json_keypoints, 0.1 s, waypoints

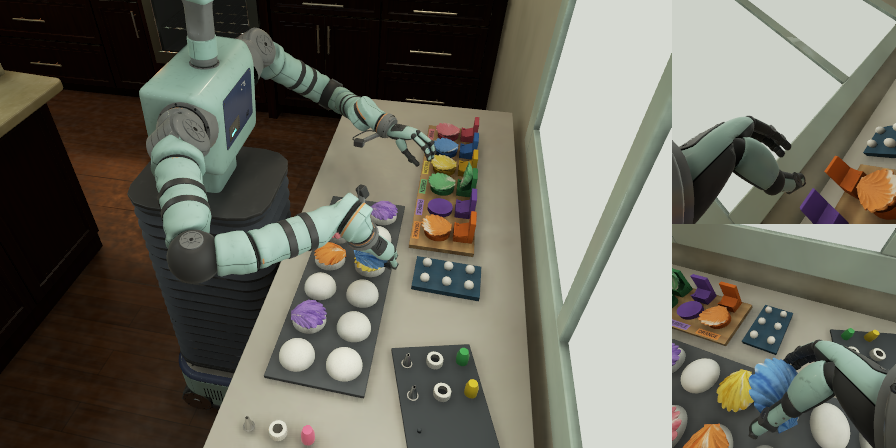R 465 -247 1001, -30 54 -79, 90 -12 -42, 72, tips 13 -8 104, 18 77 105, 3 76 105. L 541 61 1051, 62 -28 -73, -65 32 -69, 34, tips 12 -16 105, 18 -63 106, 4 -62 105. Base. Camera 560 -1071 1811, -16 73 -66, 98 21 -1
{"right": {"points": [501.2, -311.7, 1095.8, 424.0, -241.3, 1020.9, 506.6, -252.3, 982.0], "thumb": [12.8, -7.9, 104.1], "index": [17.9, 77.1, 104.9], "middle": [3.0, 76.3, 105.5]}, "left": {"points": [466.3, 95.2, 1138.7, 523.6, 70.0, 1032.8, 558.9, 52.8, 1069.8], "thumb": [12.2, -16.0, 104.6], "index": [17.8, -62.7, 105.5], "middle": [3.5, -62.4, 105.4]}, "base": [0.0, 0.0, 0.000]}

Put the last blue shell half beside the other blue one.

{"right": {"points": [520.3, -267.8, 1092.4, 438.3, -192.9, 1032.8, 505.6, -189.1, 995.1], "thumb": [12.9, -2.9, 105.3], "index": [17.7, 73.1, 105.2], "middle": [3.1, 74.3, 105.4]}, "left": {"points": [453.0, 100.7, 1140.3, 503.0, 49.2, 1040.5, 537.6, 35.7, 1079.2], "thumb": [12.3, -15.8, 104.6], "middle": [3.6, -62.4, 105.4]}, "base": [-0.3, 0.1, -0.001]}
